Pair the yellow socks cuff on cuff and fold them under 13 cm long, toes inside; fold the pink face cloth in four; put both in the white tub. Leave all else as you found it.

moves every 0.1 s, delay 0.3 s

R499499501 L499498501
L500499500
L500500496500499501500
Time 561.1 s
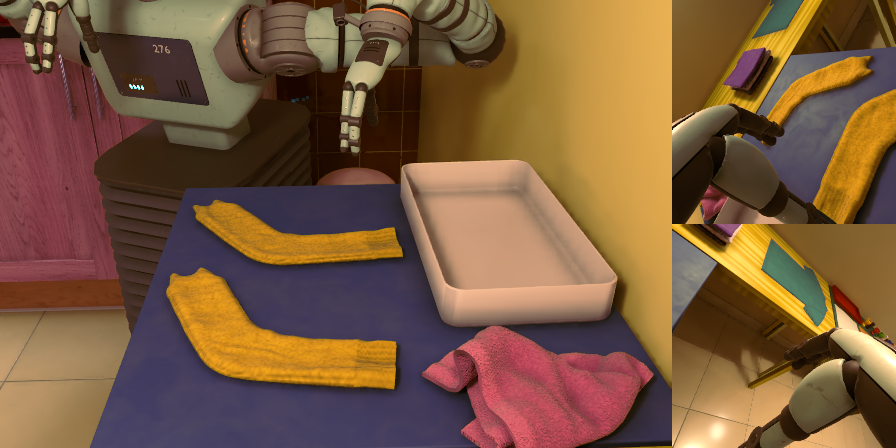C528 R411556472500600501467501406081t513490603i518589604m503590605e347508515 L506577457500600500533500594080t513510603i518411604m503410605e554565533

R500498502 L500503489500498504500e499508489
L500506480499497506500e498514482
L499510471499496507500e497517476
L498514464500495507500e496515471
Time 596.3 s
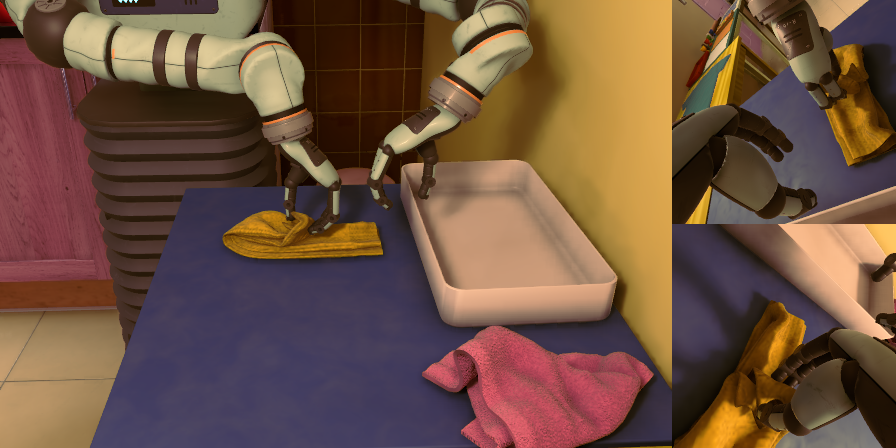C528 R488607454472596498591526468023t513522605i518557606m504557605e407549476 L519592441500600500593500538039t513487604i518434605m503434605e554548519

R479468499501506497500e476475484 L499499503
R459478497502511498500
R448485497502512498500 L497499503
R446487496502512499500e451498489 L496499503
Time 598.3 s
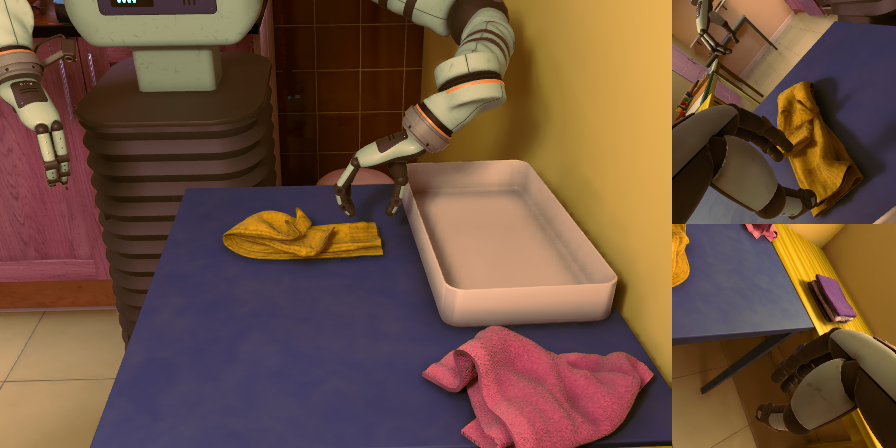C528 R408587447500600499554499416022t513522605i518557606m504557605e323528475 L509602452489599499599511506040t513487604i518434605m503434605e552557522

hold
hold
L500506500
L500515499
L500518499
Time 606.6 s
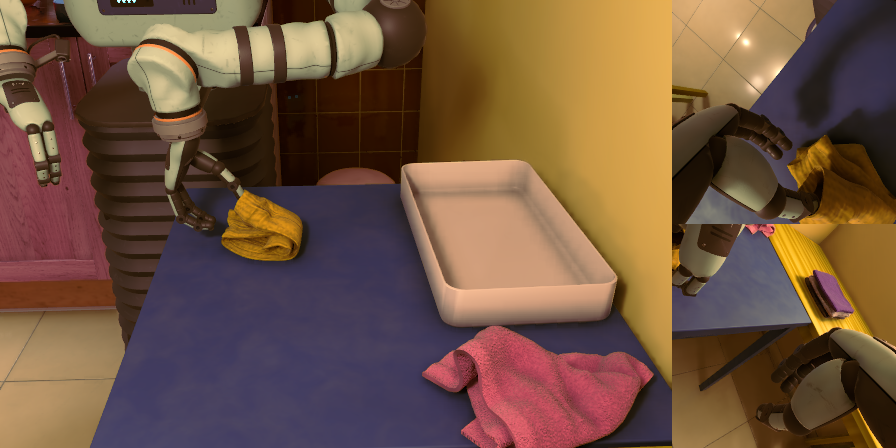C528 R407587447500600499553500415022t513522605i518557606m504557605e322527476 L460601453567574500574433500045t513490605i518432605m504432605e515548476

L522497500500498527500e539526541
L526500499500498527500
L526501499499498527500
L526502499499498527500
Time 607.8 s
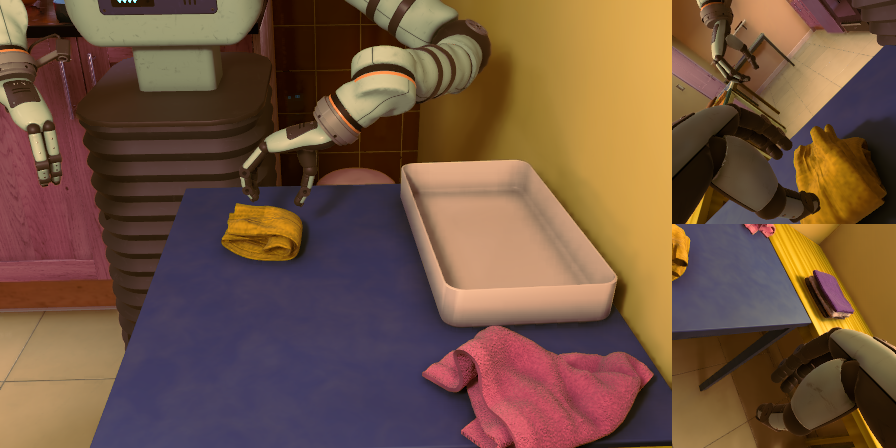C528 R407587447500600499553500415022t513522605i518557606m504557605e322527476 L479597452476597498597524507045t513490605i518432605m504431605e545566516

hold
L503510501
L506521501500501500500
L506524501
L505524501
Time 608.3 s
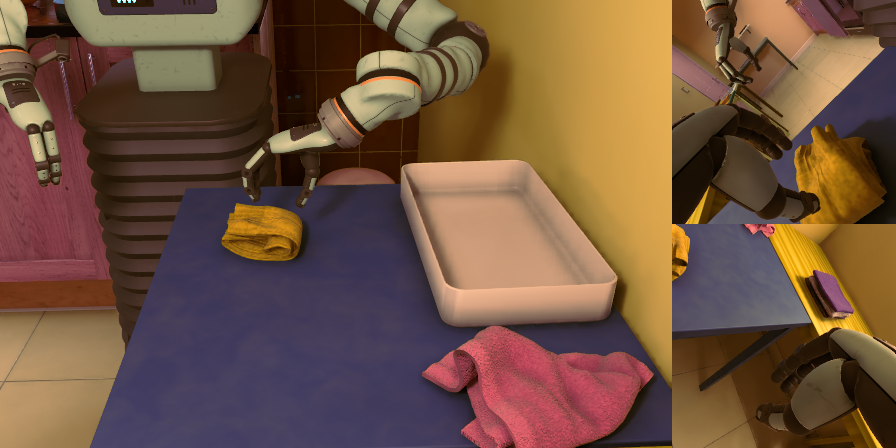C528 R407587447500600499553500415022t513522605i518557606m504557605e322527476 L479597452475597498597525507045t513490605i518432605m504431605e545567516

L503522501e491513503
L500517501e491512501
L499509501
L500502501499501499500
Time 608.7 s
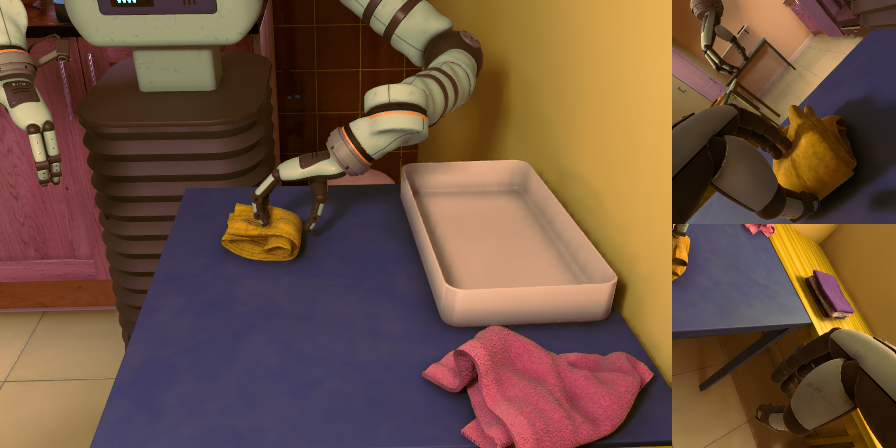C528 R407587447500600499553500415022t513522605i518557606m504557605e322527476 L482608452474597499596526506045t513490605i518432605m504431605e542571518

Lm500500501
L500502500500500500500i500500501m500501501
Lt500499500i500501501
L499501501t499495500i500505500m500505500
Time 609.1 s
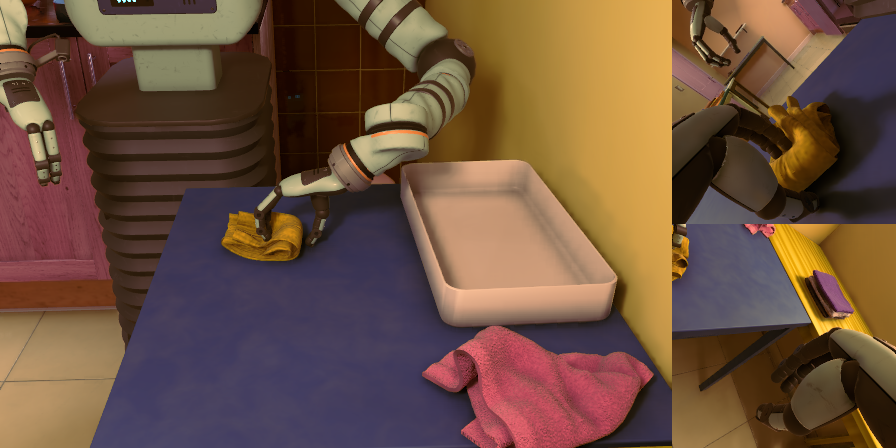C528 R407586447500600499553499415022t513522605i518557606m504557605e322527476 L482612452475597498597525505045t513489605i518432605m504431605e540574519

Lm500505500
Li500505500m500506500
L500500501t500496500i500505500m500506500
Lt500496500i500505500m500506500
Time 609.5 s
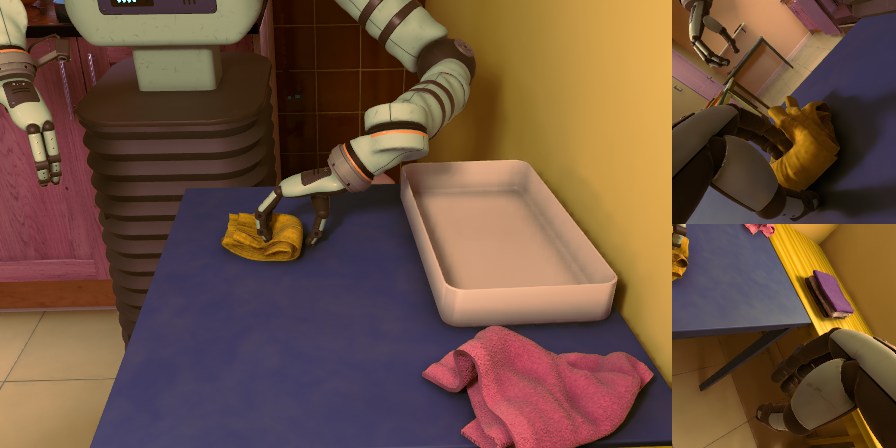C528 R407587447500600499553500415022t513522605i518557606m504557605e322528476 L482612452475597498597525505043t513489605i518433606m504432606e541574519

Lt500496500i500506500m500506500
Lt500496500i500506500m500506500
L500501501t500496500i500506500m500506500
Lt500495500i500507500m500507499
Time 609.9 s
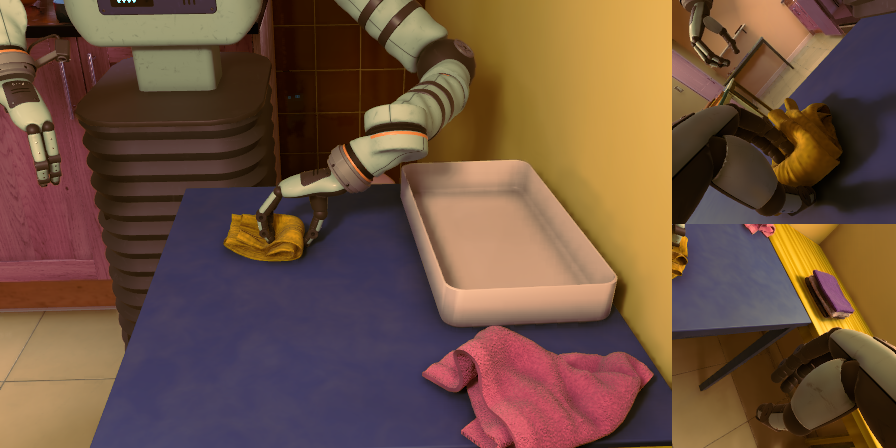C528 R407587447500600499553500415022t513522605i518557606m504557605e322527476 L482612452475597498597525505033t513484605i518437606m504437606e540574519

Lt500495500i500508499m500502499
Lt500495500i500509499
L501501501t500495499i500504499
Lt500494500
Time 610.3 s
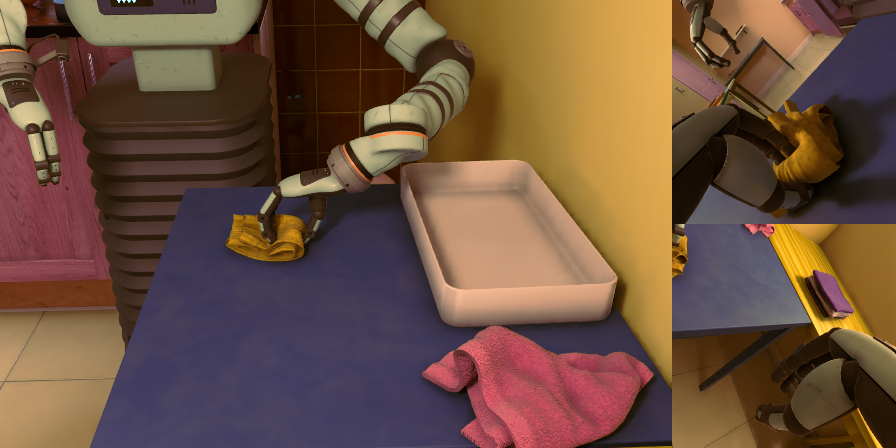C528 R407587447500600499553499415022t513522605i518557606m504557605e322527476 L482612452474597498597526505026t513480605i518441606m504441606e540574519

hold
Lt500495500m500501500
Lt500493499i499504499
Lt500492499m500501500
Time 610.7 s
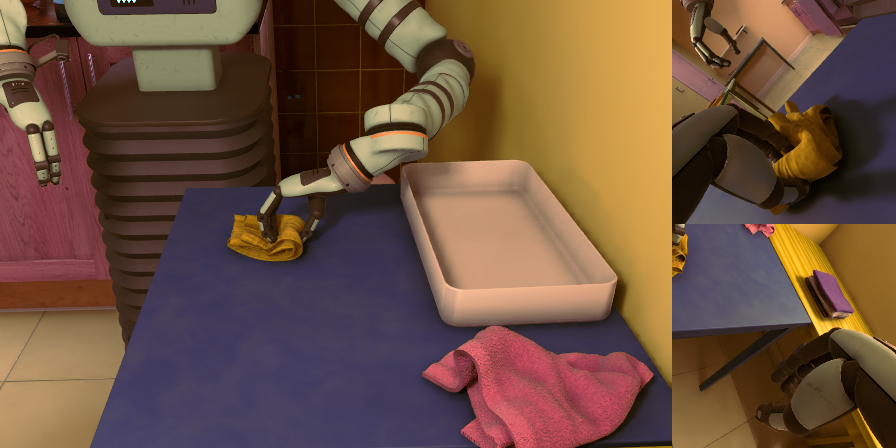C528 R407587447500600499553500415022t513522605i518557606m504557605e322528476 L482612452474597498597526505022t513476605i518442606m504441605e540574519

hold
Lt501488496i500511497m500505498
L500500501t503473488i499521493m500511497
Lt506463477i499529487m500516494
Lt505466478i499528487
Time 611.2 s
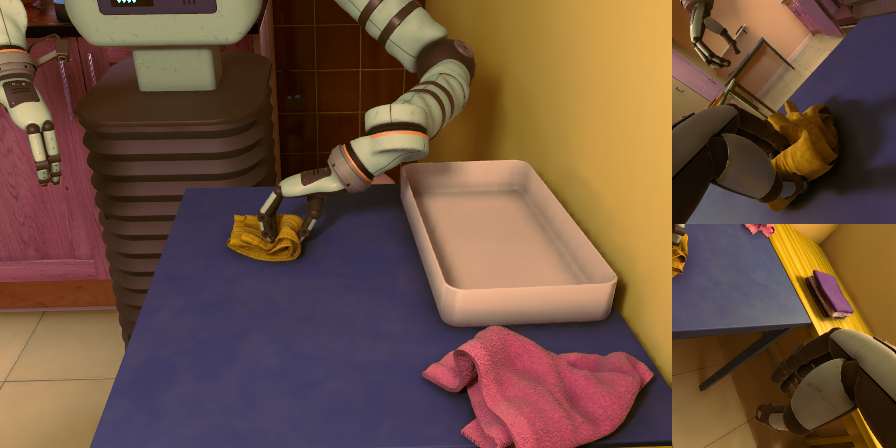C528 R407587447500600499553500415022t513522605i518557606m504557605e322527476 L482612452474597498597526505019t512472605i518441606m504440606e540574519

Lt505469480
hold
hold
Lt506469480
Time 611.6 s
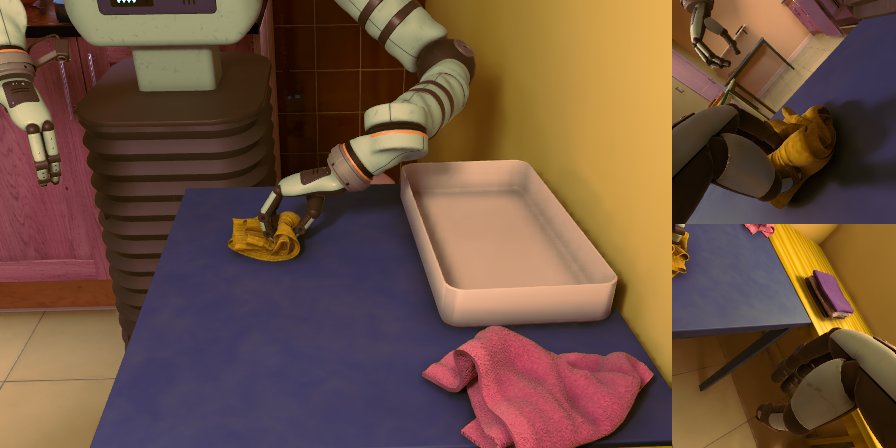C528 R407587447500600499553500415022t513522605i518557606m504557605e322527476 L482612452474597498597526505007t512464603i516444605m503444604e540574519

hold
L500496500i500529487m501513495
L500484500
L502472501
L504464501
L511462503499496499500t505468479
L521463505498487498500
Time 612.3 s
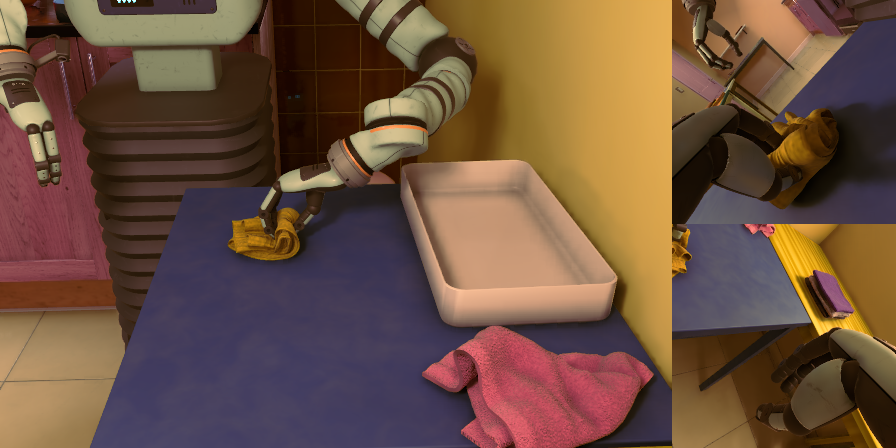C528 R407587447500600499553500415022t513522605i518557606m504557605e322528476 L482609451475597498597525505006t513464603i518445605m503445604e541573518

L531467508497479497500
L539470509496475496500
L544472510495474495500m501512495e520473544
L545472510495473495500
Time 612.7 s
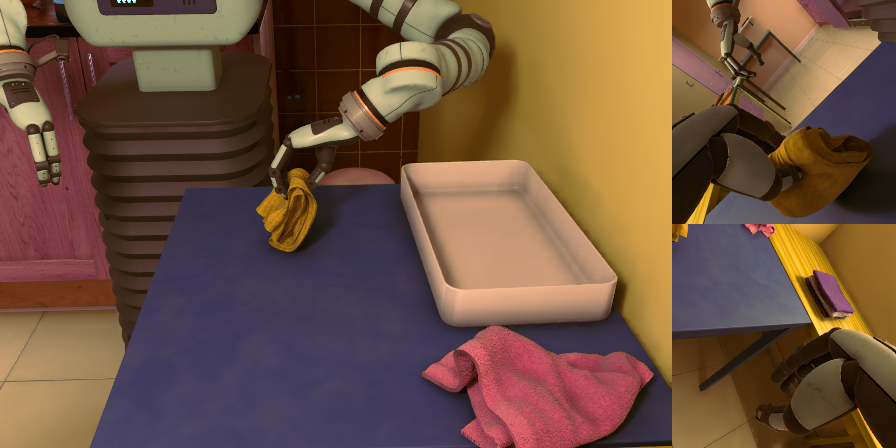C528 R407587447500600499553500415022t513522605i518557606m504557605e322527476 L488594452477597495596523514006t513464603i518445606m503445604e549563522

L545476509495473495500i498528487
L547482508495473495500
L549489508495473495500e500494539
L551496507495473495500t508467479m499513495e496505535
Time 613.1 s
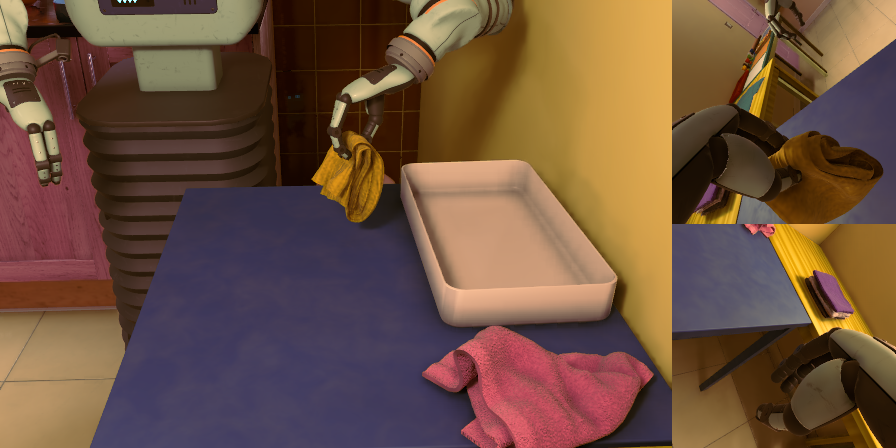C528 R407587447500600499553500415022t513522605i518557606m504557605e322527476 L507581456489598481585519549006t511465603i518446605m504445605e558551541

L549505507495473495500e493511529
L542512507496475495500e491517522
L532520506497481496500t510466478i498526487m501514494e490521516
L520529506498491497500e490521511
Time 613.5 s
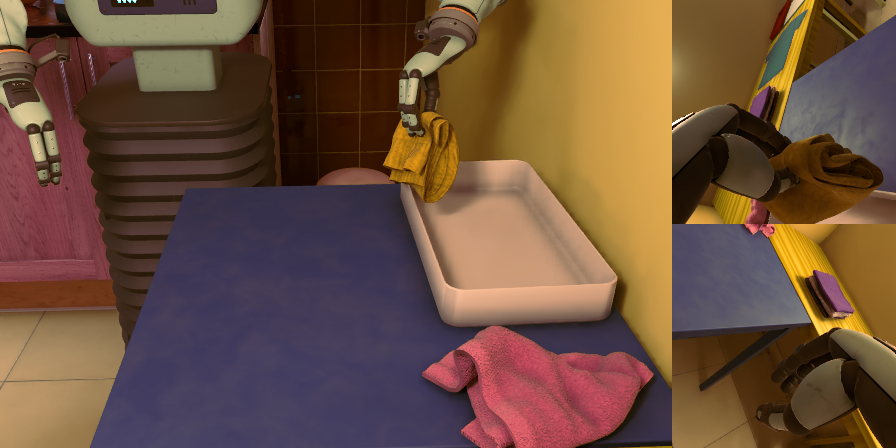C528 R407587447500600499553500415022t513522605i518557606m504557605e322528476 L529576459506596472560519577006t509465603i519447605m504445605e558547558

L510534507i498526487e490520509
L506534509500499499500e489520509
L504530513502499499500e490516510
L504526516503499499500t511465478
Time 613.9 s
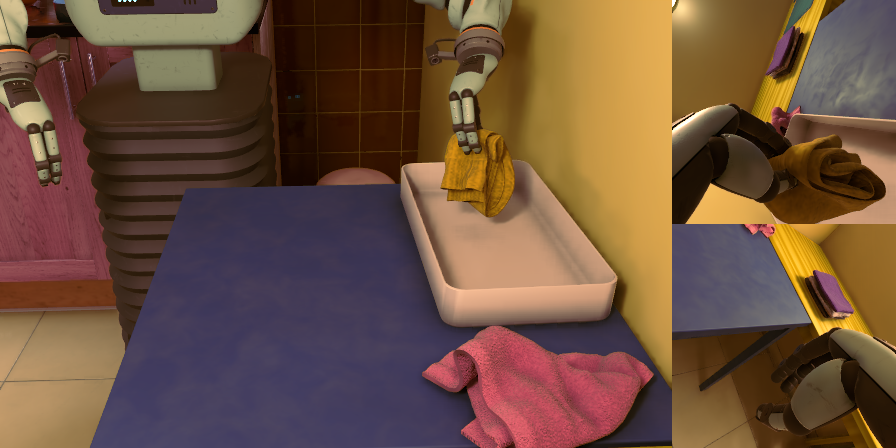C528 R407587447500600499553500415022t513522605i518557606m504557605e322527476 L543585462518594471539520590006t507465603i518449605m504445605e554554567

L505522517504499499500
L506519519505499498500
L507517520504499498500
L506514518504499498500
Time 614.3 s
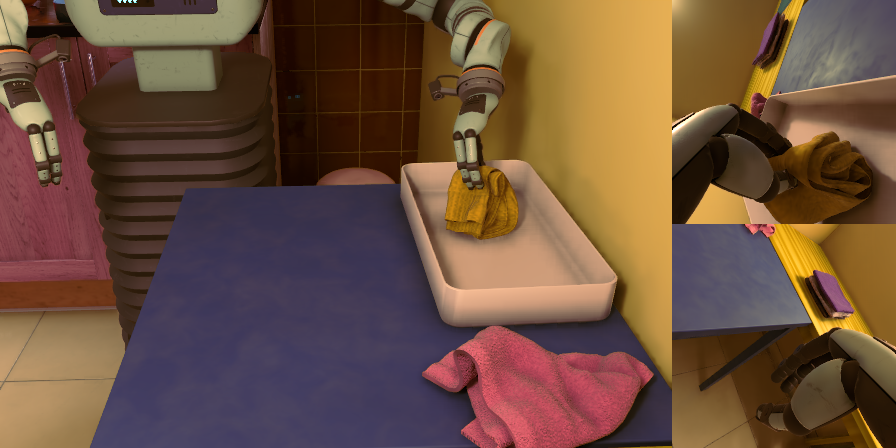C528 R407587447500600499553500415022t513522605i518557606m504557605e322528476 L546599467519594473538518591006t507466603i518449605m505445605e549561572

L504510513503499499500
L501504507
hold
hold
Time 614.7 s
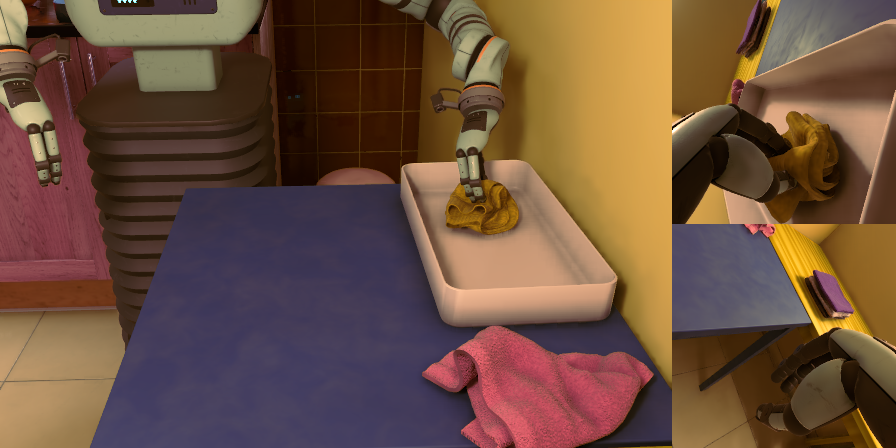C528 R407587447500600499553500415022t513522605i518557606m504557605e322528476 L549608475522595479537511592006t506466603i518450605m505445605e547561577

hold
L500499501
Lt511467481i498522489m499512495
Lt508485493i499509496m499503498
Lt506511501i499491500m499492500
Lt506522501i499483500m500488500
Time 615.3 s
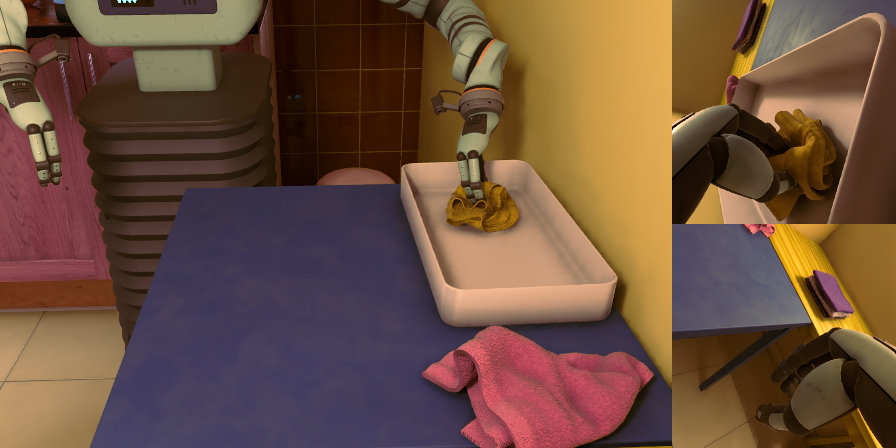C528 R407587447500600499553500415022t513522605i518557606m504557605e322528476 L549609476522596480537511592006t507466603i518450605m504445605e547561578

Lt506524501i499482500m500487501
L499499500t504521500i500485500m500492501
Lt501508500i500490500m500498501
Lt499500500
Li500498500m500501500
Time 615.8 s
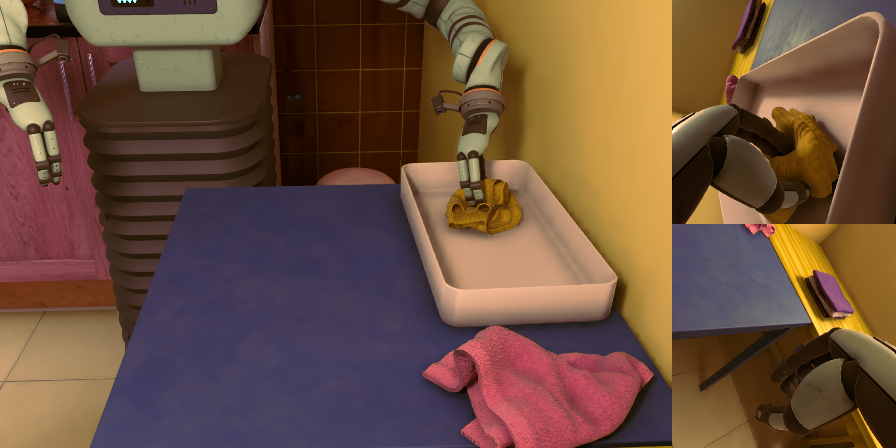C528 R407587447500600499553500415022t513522605i518557606m504557605e322528476 L550609476522596481537510592035t512483604i518436605m503434605e547561578

Li500501499
Li500502500
Lt500499500i500504500
L500493502i500504501
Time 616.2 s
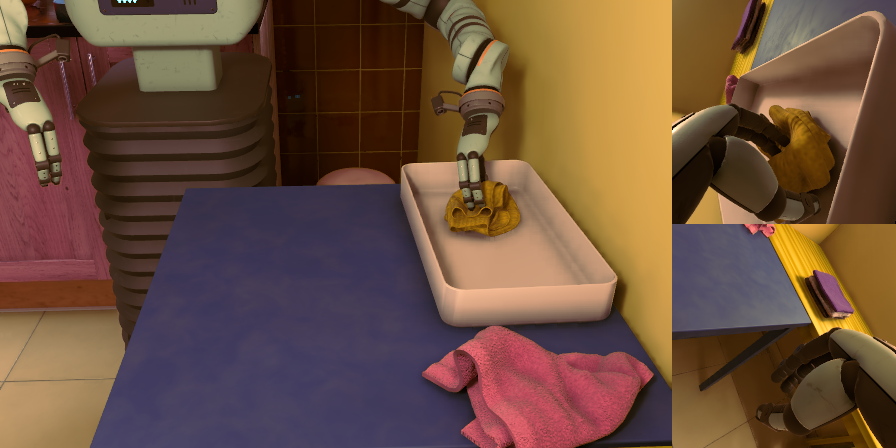C528 R407587447500600499553500415022t513522605i518557606m504557605e322528476 L549609476522596481537510592048t513490604i518427605m503432606e547561578

L500481503i500504500
L499471501500499500500
L497465494500497500500i500501500
L493463484500493502500
L489466471500489503500e514493468
